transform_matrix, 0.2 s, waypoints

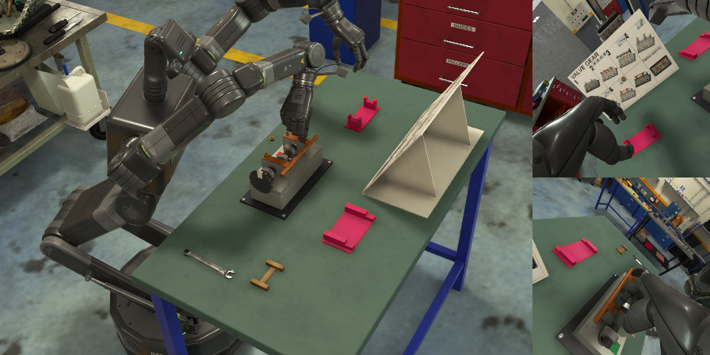R 483 19 991, 0 -1 -100, -14 -99 1, 2, tips 15 35 124, 16 58 125, 7 44 66, -10 42 59, -21 40 53. L 568 284 1062, 0 0 -100, -93 37 0, 46, tips 14 -16 125, 24 -76 125, 6 -77 125, -10 -40 66, -21 -39 59. Camera 797 -1372 2119, -22 71 -67, 97 23 -7
right matrix: 0.990 -0.144 0.004 0.483 -0.143 -0.990 -0.006 0.019 0.004 0.006 -1.000 0.991; gripper: 0.002; thumb: 0.015 0.035 0.124; index: 0.016 0.058 0.125; middle: 0.007 0.044 0.066; ring: -0.010 0.042 0.059; little: -0.021 0.040 0.053
left matrix: -0.372 -0.928 0.000 0.568 -0.928 0.372 0.000 0.284 0.000 0.000 -1.000 1.062; gripper: 0.046; thumb: 0.014 -0.016 0.125; index: 0.024 -0.076 0.125; middle: 0.006 -0.077 0.125; ring: -0.010 -0.040 0.066; little: -0.021 -0.039 0.059

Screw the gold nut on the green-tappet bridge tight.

right matrix: 0.997 -0.083 0.003 0.483 -0.083 -0.997 -0.007 0.019 0.003 0.007 -1.000 0.991; gripper: 0.000; thumb: 0.015 0.036 0.124; middle: 0.007 0.045 0.065; ring: -0.010 0.042 0.058; little: -0.021 0.041 0.053
left matrix: -0.373 -0.928 0.000 0.568 -0.928 0.373 0.001 0.284 -0.001 0.000 -1.000 1.062; thumb: 0.015 -0.016 0.124
